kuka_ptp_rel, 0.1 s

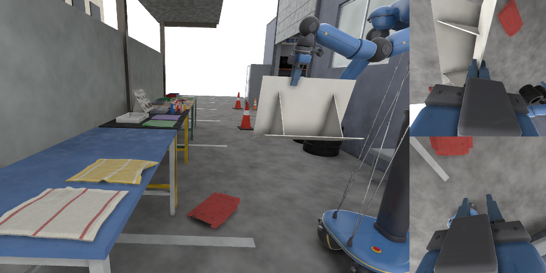R joints 45 20 89 0 -97 -17, 444 -584 1027, 14 -15 -98, -47 -88 6, 40. L joints 4 62 49 14 -107 1, 739 209 1222, 6 -22 -97, 0 -97 22, 8. Torso joints 841. Base. Camera 1159 1199 1232, -3 -97 -26, -100 2 3

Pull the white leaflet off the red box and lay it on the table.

R: PTP_REL {A1 -0.10, A2 -0.12, A3 0.29, A4 -0.06, A5 -0.12, A6 0.08}
L: PTP_REL {A1 -2.22, A2 0.08, A3 -0.86, A4 -11.30, A5 0.64, A6 -1.07}
L: GRIP(1.0)
